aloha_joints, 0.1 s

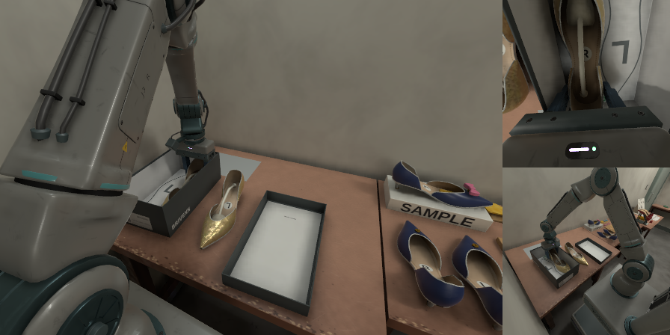R joints -8 38 20 104 -19 41 -147, 528 201 40, -1 0 -100, -10 100 0, 62. Torso joints 458. Base. Camera 43 -219 449, 77 37 -52, 44 -90 1
[-0.139, 0.671, 0.352, 1.811, -0.324, 0.723, -2.572, 0.56, 0.458, 0.000, 0.000, 0.000]

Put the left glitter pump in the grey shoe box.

[-0.111, 0.602, 0.388, 1.793, -0.295, 0.810, -2.597, 0.56, 0.458, 0.000, 0.000, 0.000]
